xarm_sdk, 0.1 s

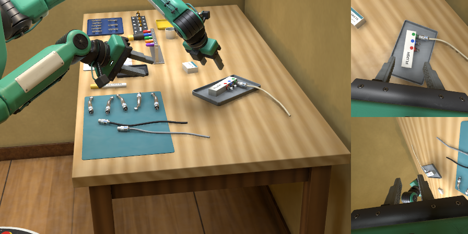R 602 212 272, 45 78 -43, -52 -17 -84, 34. L 571 644 123, 7 59 -80, 99 -13 -1, 59. Camera 1433 -958 846, -48 75 -45, 85 52 -3
right.set_servo_cartesian([602.2, 212.3, 272.3, -117.3, 19.3, -39.6])
right.set_gripper_position(265)
left.set_servo_cartesian([571.0, 643.9, 122.6, -179.6, -36.5, 82.3])
left.set_gripper_position(460)

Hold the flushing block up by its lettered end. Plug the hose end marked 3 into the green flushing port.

finish()
